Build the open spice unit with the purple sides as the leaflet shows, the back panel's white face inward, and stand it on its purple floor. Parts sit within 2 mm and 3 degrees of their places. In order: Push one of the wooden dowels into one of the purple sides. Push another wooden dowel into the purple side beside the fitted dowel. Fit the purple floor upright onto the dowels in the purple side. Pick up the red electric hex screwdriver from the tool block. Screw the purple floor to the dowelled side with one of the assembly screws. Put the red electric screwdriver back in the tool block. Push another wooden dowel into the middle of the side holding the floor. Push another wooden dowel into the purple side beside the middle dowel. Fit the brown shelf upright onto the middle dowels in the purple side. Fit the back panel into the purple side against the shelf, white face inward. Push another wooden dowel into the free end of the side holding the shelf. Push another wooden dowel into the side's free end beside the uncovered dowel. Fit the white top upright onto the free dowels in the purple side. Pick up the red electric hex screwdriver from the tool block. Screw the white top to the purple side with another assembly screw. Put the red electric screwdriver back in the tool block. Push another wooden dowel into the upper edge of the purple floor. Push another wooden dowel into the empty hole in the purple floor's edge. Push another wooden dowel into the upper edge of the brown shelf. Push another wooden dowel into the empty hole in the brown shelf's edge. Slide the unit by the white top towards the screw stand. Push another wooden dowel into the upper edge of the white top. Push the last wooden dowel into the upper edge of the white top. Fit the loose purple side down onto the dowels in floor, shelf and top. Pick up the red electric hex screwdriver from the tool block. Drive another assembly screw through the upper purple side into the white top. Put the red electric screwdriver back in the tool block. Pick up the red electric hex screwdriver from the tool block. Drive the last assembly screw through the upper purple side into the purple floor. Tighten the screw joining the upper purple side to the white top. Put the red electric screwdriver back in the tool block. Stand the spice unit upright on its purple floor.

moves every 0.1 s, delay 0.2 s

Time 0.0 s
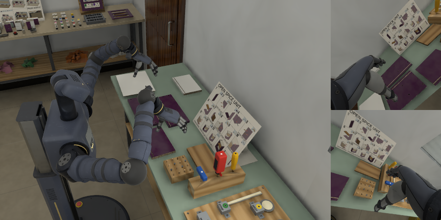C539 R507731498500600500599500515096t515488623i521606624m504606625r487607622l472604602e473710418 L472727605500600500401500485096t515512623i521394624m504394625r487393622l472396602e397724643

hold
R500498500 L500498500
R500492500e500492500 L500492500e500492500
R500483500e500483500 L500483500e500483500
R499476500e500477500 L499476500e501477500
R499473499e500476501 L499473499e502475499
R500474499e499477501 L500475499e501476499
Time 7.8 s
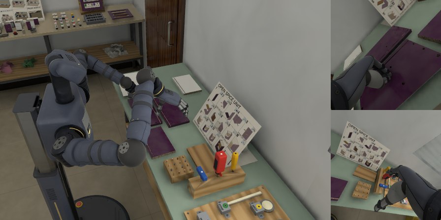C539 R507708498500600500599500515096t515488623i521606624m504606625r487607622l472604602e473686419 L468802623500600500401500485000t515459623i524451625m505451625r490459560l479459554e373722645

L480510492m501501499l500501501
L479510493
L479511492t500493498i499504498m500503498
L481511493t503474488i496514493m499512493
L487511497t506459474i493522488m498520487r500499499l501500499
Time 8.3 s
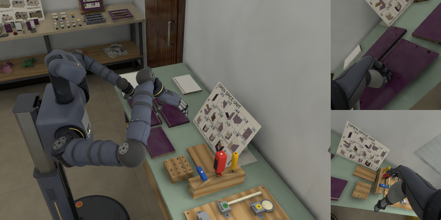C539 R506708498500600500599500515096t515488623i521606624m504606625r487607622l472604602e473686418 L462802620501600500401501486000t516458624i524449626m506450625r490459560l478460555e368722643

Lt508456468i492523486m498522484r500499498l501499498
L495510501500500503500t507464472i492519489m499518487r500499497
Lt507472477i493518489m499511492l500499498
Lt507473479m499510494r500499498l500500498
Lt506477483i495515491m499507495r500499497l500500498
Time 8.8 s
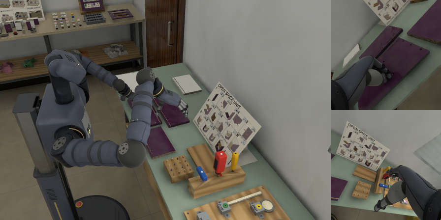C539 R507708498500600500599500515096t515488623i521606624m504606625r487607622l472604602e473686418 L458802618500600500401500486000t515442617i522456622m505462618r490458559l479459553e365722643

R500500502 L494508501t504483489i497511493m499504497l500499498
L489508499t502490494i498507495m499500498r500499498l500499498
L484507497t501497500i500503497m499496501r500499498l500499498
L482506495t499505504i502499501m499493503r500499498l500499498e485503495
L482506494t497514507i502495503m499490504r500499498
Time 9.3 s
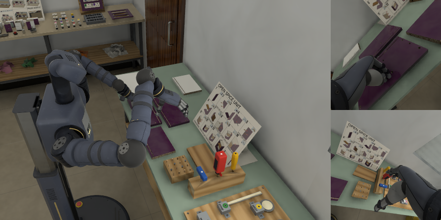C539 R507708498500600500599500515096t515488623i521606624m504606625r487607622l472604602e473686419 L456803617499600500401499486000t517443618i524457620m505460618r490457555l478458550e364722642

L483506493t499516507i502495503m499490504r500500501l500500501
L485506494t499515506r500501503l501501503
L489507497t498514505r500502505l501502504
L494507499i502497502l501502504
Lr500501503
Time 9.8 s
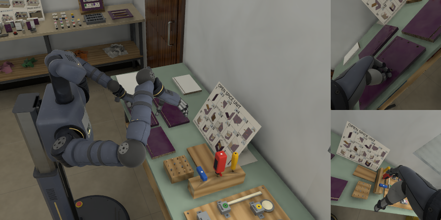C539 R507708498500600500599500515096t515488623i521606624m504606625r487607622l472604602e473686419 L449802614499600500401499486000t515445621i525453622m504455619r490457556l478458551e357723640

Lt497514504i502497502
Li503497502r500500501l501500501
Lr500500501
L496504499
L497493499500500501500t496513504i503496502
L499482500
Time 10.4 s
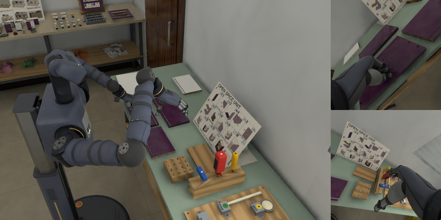C539 R507708498500600500599500515096t515488623i521606624m504606625r487607622l472604602e473686419 L449802614499600500401499486000t516446621i525454623m504455619r490458560l479460554e356723640

L502473500500500499500t496513503
L501476500
L500487500
L501497500501501500500m499493504
Li502498501
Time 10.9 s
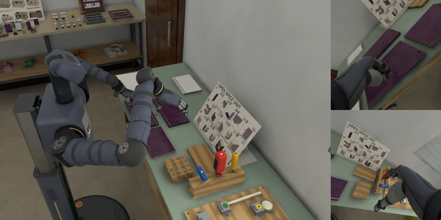C539 R506707498500600500599500515096t515488623i521606624m504606625r487607622l472604602e473686419 L449792614499600500401499485000t516448620i527451624m504455619r490458560l479460554e352722638

L500500500500500500500t495511504
hold
Li501500500m499495503
Lt496509502i501499500m498496502
Lt495519505i502490503m498498498
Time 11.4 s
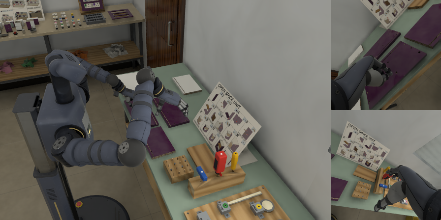C539 R507708498500600500599500515096t515488623i521606624m504606625r487607622l472604602e473686419 L449792614499600500401499486000t515451622i528449626m504453620r490458560l479460554e352722638

Lt495529506i501471504m498505485r500501502l500500501
Lt495547501i495455500m500506468r500500502l500500502
Lt501540498i490458496m499502459r499499503l500501504
Lt503534495i490473495m500497472r499500503l500501504
Lt503519495i494486496m501496488r500500502l500501503
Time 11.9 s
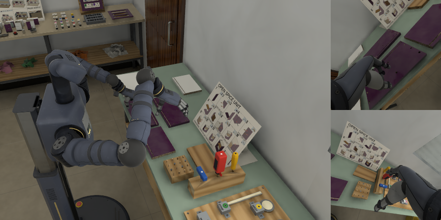C539 R507708498500600500599500515096t515488623i521606624m504606625r487607622l472604602e473686419 L449792614499600500401499486036t510487627i528415629m503459596r490459562l479460556e352722638

Lt502509497i498492497m500498496
Lt501503499i497496498m500499497r500501501
Li497498499m501500498
Lm501501499r500501501
Lm501501500
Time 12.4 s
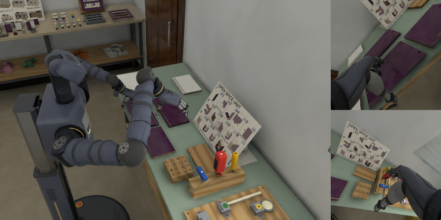C539 R507708498500600500599500515096t515488623i521606624m504606625r487607622l472604602e473686419 L449792614499600500401499486073t514513622i519395624m503454575r490459565l478461559e352722638

Lt501499501i499500500m501501500r500500501
hold
Lt501497501i499502501m501501500
L507499489t501484502i499516502
L517498471500501500500t500488502i499518502
L524497459t500486500
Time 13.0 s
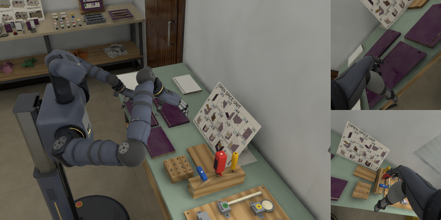C539 R507708498500600500599500515096t515488623i521606624m504606625r487607622l472604602e473686419 L449792614499600500401499486072t515512623i516394624m505456574r490460566l478461559e352722638

L526497457500501500500t500490500i500510500
L525496457500502500500t500491500i500511500
L524496457t500488500i500511500
L524496457500501499500t500489500i500511500e573494500
L525496457500501499500t500491500i500512500e573493493
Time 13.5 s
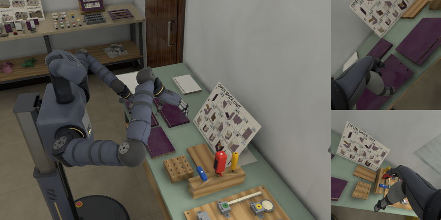C539 R507708498500600500599500515096t515488623i521606624m504606625r487607622l472604602e473686419 L461791595499600500401499488041t515492625i515417626m506456574r490460566l478461559e379722646

L525496457500502500500t500491500i500513500e570493486
L524497456t500491500i500507500e567497480
L525496456500502500500t500489500i500505500e563496475
L524496456t500493498i501510497r500500499e558498471
L524496457t502478493i504525491m500500498r500500497l501500498e552499469
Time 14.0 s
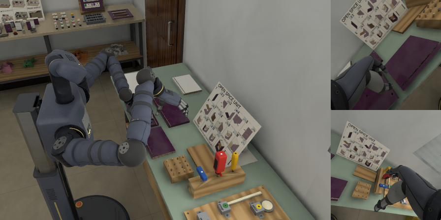C539 R507708498500600500599500515096t515488623i521606624m504606625r487607622l472604602e473686419 L475789572500600501400500491017t515478625i515434626m506456574r490460566l478461559e417719641

L524496457499502499500t500494498i500506498m501500500r500500499l501500500e546497466
L525496457t501485495i501511495m500500498r500500498l500500498
L525496457500502500500t499508503i497487504m500500502r500500502l500500501
L524497457i498488504
L524496457500501500500e531499459
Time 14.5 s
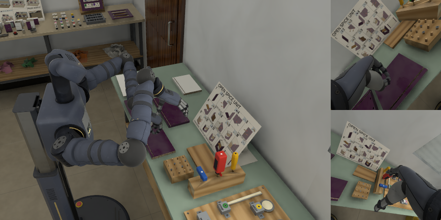C539 R507708498500600500599500515096t515488623i521606624m504606625r487607622l472604602e473686418 L488787549500600500400500493000t516462621i517448622m506456573r490460564l479461558e445718624

L524496457500501499500e527499460
L525496457500502499500e523501461
L524496458e520501461
L523497459499501499500e517500461
L519503466499501499500
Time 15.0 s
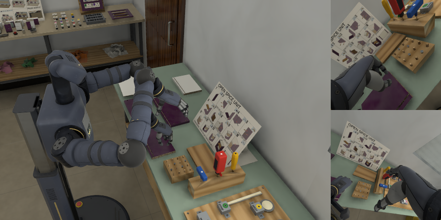C539 R507708498500600500599500515096t515488623i521606624m504606625r487607622l472604602e473687419 L502785525500600501400500496008t515470624i515437626m506456575r490460566l479461559e461718602

L513512477
L508511488
L503506496
hold
hold
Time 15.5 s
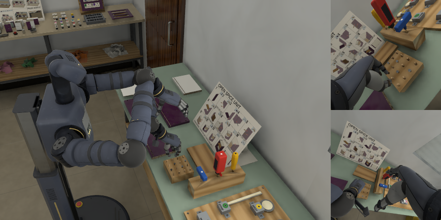C539 R507708498500600500599500515096t515488623i521606624m504606625r487607622l472604602e473687419 L511788510500600500400500497009t515470624i515437626m506456575r490460566l479461559e468721587

hold
hold
hold
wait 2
L500506500500501500500
L500513500
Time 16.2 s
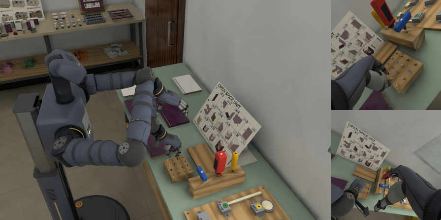C539 R507708498500600500599500515096t515488623i521606624m504606625r487607622l472604602e473687419 L511788510500600500400500497009t515470624i515437626m506456575r490460566l479461559e468721586

L500515500
L499512499
L499507500
hold
hold
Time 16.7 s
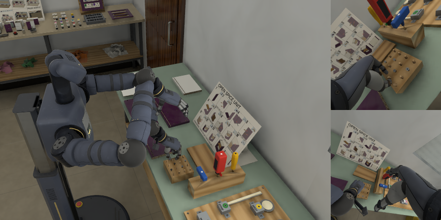C539 R507708498500600500599500515096t515488623i521606624m504606625r487607622l472604602e473687419 L511793510500600500400500498009t515470624i515437626m506456575r490460566l479461559e468725586

Lt500495500i500505500
hold
Lt500495500i501506500
Lt500495500i501506500
Lt500496500i501506500
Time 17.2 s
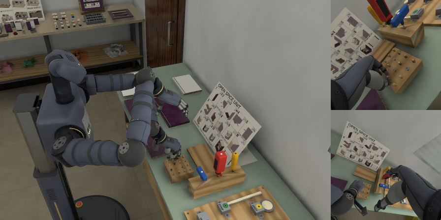C539 R507708498500600500599500515096t515488623i521606624m504606625r487607622l472604602e473687419 L511794510500600500400500498003t515466624i516441626m506456575r490460566l479461559e468725586

Lt500499500i501507499
L500500500t500499499i500503498m500500499r500500499
L500494500i500502499m500500498l500500499
L500486500i500500499
L499475501r500500499e500482503
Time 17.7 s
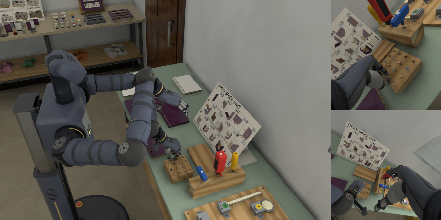C539 R507708498500600500599500515096t515488623i521606624m504606625r487607622l472604602e473687419 L511794510500600500400500498000t515465625i516446626m506456574r490460566l479461559e468725586

L497470505
L492477522
L486491541
L483500551500500501500e479495548
L481503552e475495548
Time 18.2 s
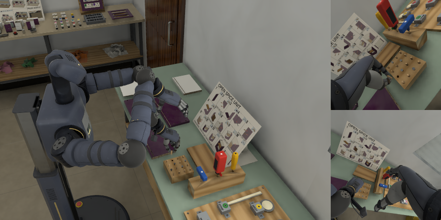C539 R507708498500600500599500515096t515488623i521606624m504606625r487607622l472604602e473686419 L509782516501600500400501498000t515465624i516444625m506456573r490460565l478461558e466718591

L481502551e472496545
L481502550
L481503550
L482505551
L482504552e454499540
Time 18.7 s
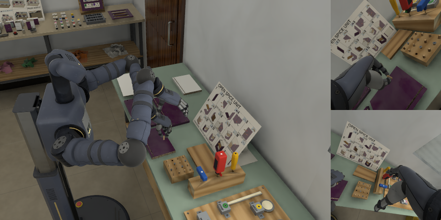C539 R507708498500600500599500515096t515488623i521606624m504606625r487607622l472604602e473686418 L498783544500600500400500498000t515465624i516444625m506456573r490460565l478461558e452716617

L482503551e451499536
L482502550e448500532
L481502550e445500528
L481503550
L482504551
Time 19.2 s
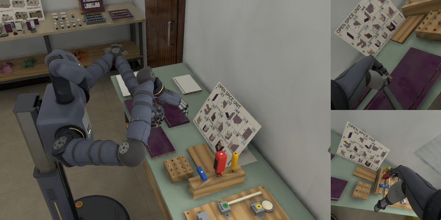C539 R507708498500600500599500515096t515488623i521606624m504606625r487607622l472604602e473687419 L488785571500600500400500498000t515465624i516444625m506456573r490460565l478461558e426717637

L482504551
L482503551
L482502551
L482502551
L482503550
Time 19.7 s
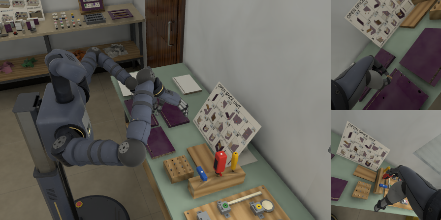C539 R507708498500600500599500515096t515488623i521606624m504606625r487607622l472604602e473686418 L478787599500600500400500498000t515465624i516444625m506456573r490460565l478461558e394719646

L482503551e456508493
L482503551e461509493
L482503551e467508492
L482503551
L482503551
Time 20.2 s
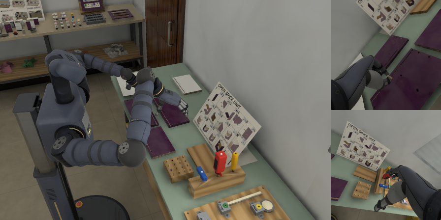C539 R507708498500600500599500515096t515488623i521606624m504606625r487607622l472604602e473687418 L468788626500600500400500498000t515465624i516444625m506456573r490460565l478461558e369723644

L481503551
L483504548
L487512535
L492518520
L497514509e501504500
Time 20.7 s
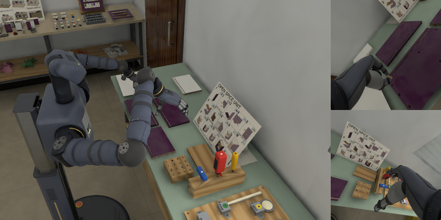C539 R507708498500600500599500515096t515488623i521606624m504606625r487607622l472604602e473686418 L458791652500600500400500498000t515465624i516444625m506456573r490460565l478461558e358724640

Le501505500
hold
hold
hold
hold
hold
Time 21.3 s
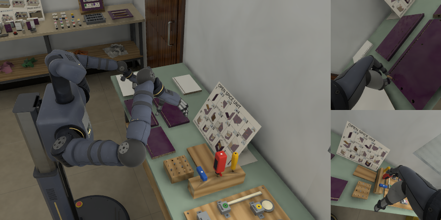C539 R507708498500600500599500515096t515488623i521606624m504606625r487607622l472604602e473686418 L457795656500600500400500498000t515465624i516444625m506456573r490460565l478461558e358725640

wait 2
L498504499
L497508498
L497509499
L498508499
L500505500
L501500500t501498500m500500499
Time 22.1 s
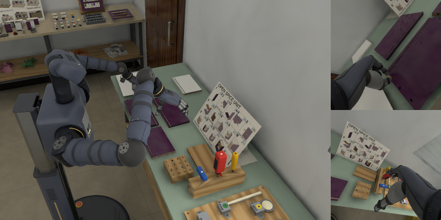C539 R507708498500600500599500515096t515488623i521606624m504606625r487607622l472604602e473686418 L456798655500600500400500498000t515465624i516444625m506456573r490460565l478461558e358725640

L500494500
L500489500
L500491500
L500496499
Li500501500
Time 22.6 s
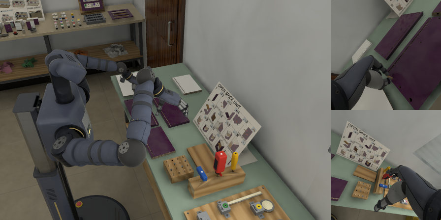C539 R507708498500600500599500515096t515488623i521606624m504606625r487607622l472604602e473686418 L456797656500600500400500498000t515465625i516445625m506456572r490460565l478461558e358725640

hold
Lt499497500i500501501m500500502r500500501l501500501
Lt499495500i500503500
L500500500t500499500i500500499
L501505500i500500499m500500499
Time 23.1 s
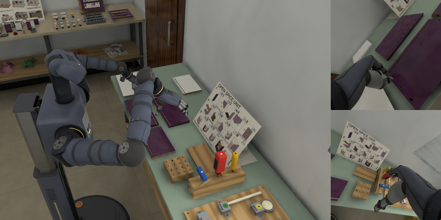C539 R507708498500600500599500515096t515488623i521606624m504606625r487607622l472604602e473686418 L456796655500600500400500498000t515463625i516446626m506456573r490460565l479461559e357725640

L502509501r500500499l500500499
L502511501
L502510500
L501506500
hold
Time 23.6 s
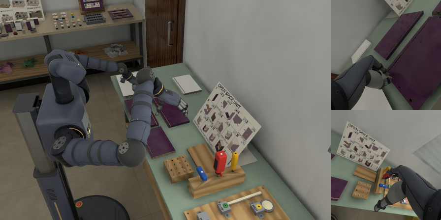C539 R506708498500600500599500515096t515488623i521606624m504606625r487607622l472604602e473686419 L456799656500600500400500498000t515465625i516445625m506456573r490460565l479461558e359725641

L500496500
L500492500
L500490500
L500490500
hold
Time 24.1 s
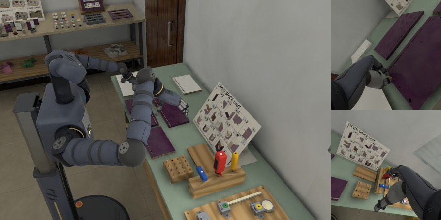C539 R507708498500600500599500515096t515488623i521606624m504606625r487607622l472604602e473686418 L456798656500600500400500498000t515465625i516445625m506456573r490460565l479461558e359725641

L500498499t500498499
Li500501500
L500500500
Lt500499500
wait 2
Lt500502500i500497500
Lt500505500i499493500m500500501r500500501l500500501
Lt500507500i499490500m500500502
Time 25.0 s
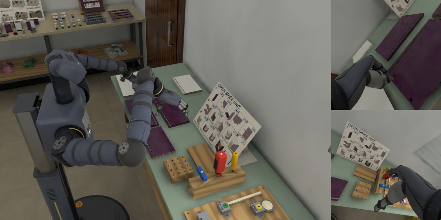C539 R507708498500600500599500515096t515488623i521606624m504606625r487607622l472604602e473686418 L456796656500600500400500498000t515462624i516447625m506456573r490460565l479461558e358725640

Lt500506500
hold
L499499500
L495496500
L490494499
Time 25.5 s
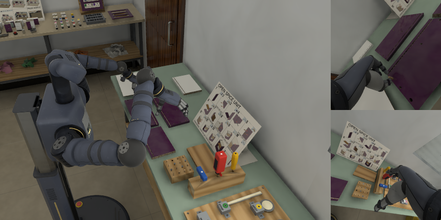C539 R507708498500600500599500515096t515488623i521606624m504606625r487607622l472604602e473686418 L456796656500600500400500498007t515469624i516438625m506456574r490460566l479461559e358725640

L489498499
L491504500
L494509500500500501500
L496512500
L494513500500500503500
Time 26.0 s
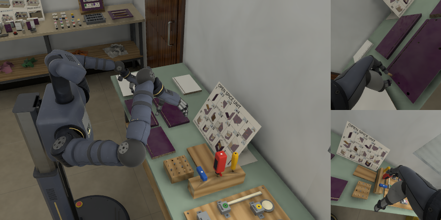C539 R506708498500600500599500515096t515488623i521606624m504606625r487607622l472604602e473686418 L452795655500600500400500498008t515469624i516437625m506456575r490460566l478461559e354725639

L492513499
L492512500499501503500
Li500503500
L495511500i501505500
Li501506500
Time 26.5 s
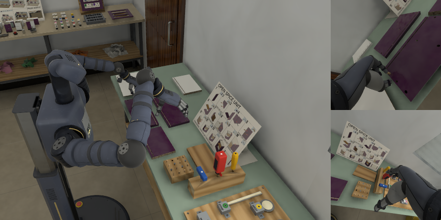C539 R507708498500600500599500515096t515488623i521606624m504606625r487607622l472604602e473686418 L451797655500600501400500499010t515469624i515433625m506456575r490460566l478461559e354725639

Li501507500
hold
L495508500i501508499
L499494499499499502500e498502499
L505480494499499500500i501509498e496503498
L514478477i501504499e502500501
L517487458i500497500e506497503
